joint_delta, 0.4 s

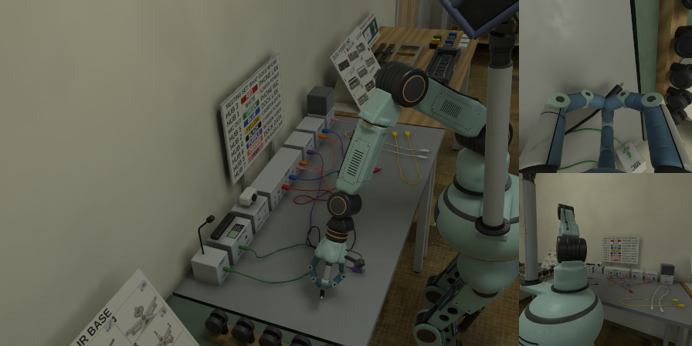R joints -51 42 108 65 6 -56, 318 479 865, 12 42 -90, 72 59 37, 0, tips 0 -8 133, 7 3 129, -6 7 134. Torso joints 303. Base. Camera -65 1486 1977, 40 -73 -55, -90 -42 -9

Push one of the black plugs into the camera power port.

R535502506552400652499t500509494i495498497m511490490
